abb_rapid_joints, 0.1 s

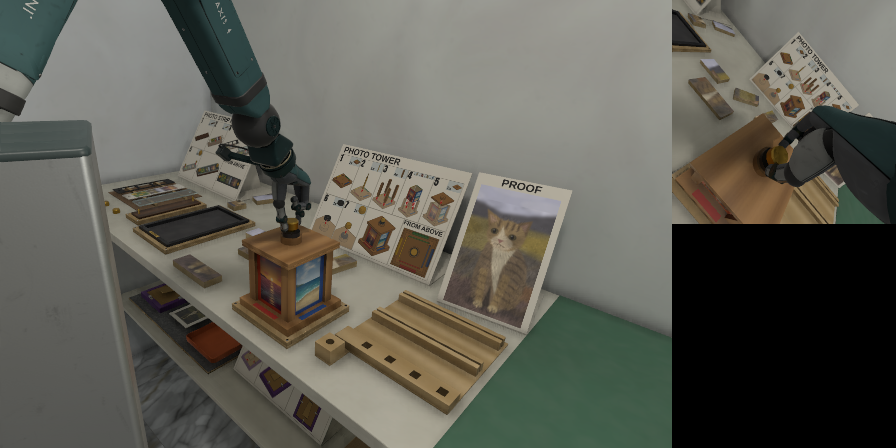R joints 61 23 125 -5 -1, 311 -428 209, -2 1 -100, 50 -87 -2, 17, tips 15 24 125, 15 68 125, 7 44 70. Torso joints 775. Base. Camera -406 -129 535, 80 -45 -39, -47 -88 5
MoveAbsJ [61.3,23.3,125.2,-4.6,-1.2], vmax, fine, tool0;
g_MoveTo 16.9;
Set_thumb [15.2,24.2,124.7];
Set_index [15.4,67.8,125.2];
Set_middle [6.8,44.5,70.1];
Set_torso [775.3];
Set_base [0.0,0.0,0.0];

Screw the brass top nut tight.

MoveAbsJ [61.3,23.2,125.2,-4.5,-1.2], vmax, fine, tool0;
g_MoveTo 20.1;
Set_thumb [6.6,23.3,124.7];
Set_index [23.5,68.8,125.2];
Set_middle [6.8,44.4,69.4];
